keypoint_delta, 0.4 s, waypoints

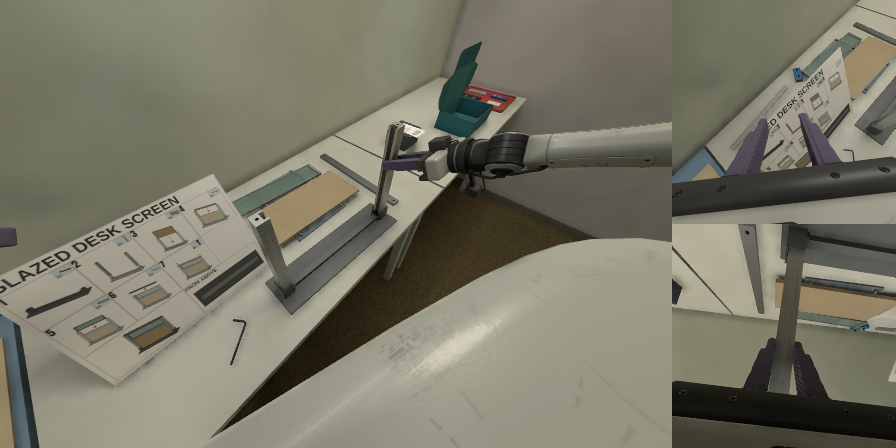R 150 357 517, -61 50 62, -72 -1 -70, 27. L -449 224 163, -7 75 66, 99 0 10, 50. Base. Head -28 50. Camera 583, 0 77 64, 100 0 0

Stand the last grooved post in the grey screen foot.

R501527500481500480520501518 L500500500
